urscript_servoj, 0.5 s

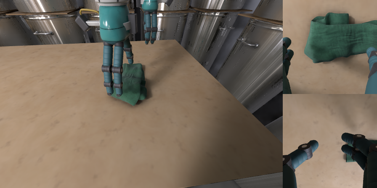R joints 97 73 -108 81 -71 64 53, 510 -399 892, -1 0 -100, -85 53 1, 40, tips 0 -29 145, 12 28 146, -12 28 147. L joints 117 -1 -107 65 -61 60 26, 389 -185 871, 0 -2 -100, 61 -80 1, 126, tips 0 75 146, 12 -74 146, -12 -74 146. Torso joints 479. Base. Head -42 45. Camera 169 -54 1035, 53 -47 -71, -67 -74 0
servoj([1.6962, 1.2712, -1.8860, 1.4115, -1.2358, 1.1208, 0.9295]) # right
rq_move(174) # right
set_thumb([0.000, -0.029, 0.145]) # right
set_index([0.012, 0.028, 0.146]) # right
set_middle([-0.012, 0.028, 0.147]) # right
servoj([2.0346, -0.0186, -1.8740, 1.1259, -1.0637, 1.0480, 0.4545]) # left
rq_move(0) # left
set_thumb([0.000, 0.075, 0.146]) # left
set_index([0.012, -0.074, 0.146]) # left
set_middle([-0.012, -0.074, 0.146]) # left
set_torso([0.479])
set_base([0.000, 0.000, 0.0000])
set_head([-0.7309, 0.7847])

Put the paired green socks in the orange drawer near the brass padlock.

rq_move(176) # right
servoj([2.0156, -0.0281, -1.8889, 1.1255, -1.0757, 1.0284, 0.4617]) # left
set_thumb([0.000, 0.076, 0.145]) # left
set_index([0.012, -0.073, 0.146]) # left
set_head([-0.7282, 0.7849])
